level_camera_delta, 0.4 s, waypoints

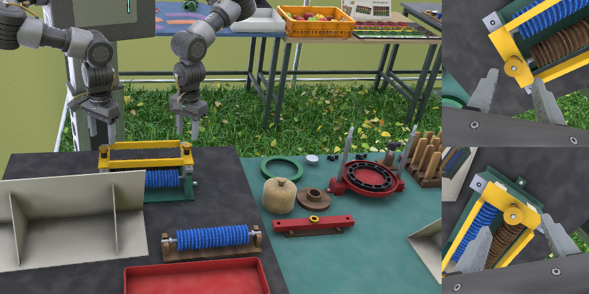R -309 755 1198, 0 100 0, -85 0 53, 66. L -53 754 1244, 0 100 0, -85 0 53, 46. Base. Camera 957, 4 54 84, 100 -7 0

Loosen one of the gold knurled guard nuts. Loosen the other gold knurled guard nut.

R501533496500551500480 L500533496500551500501 B500500500
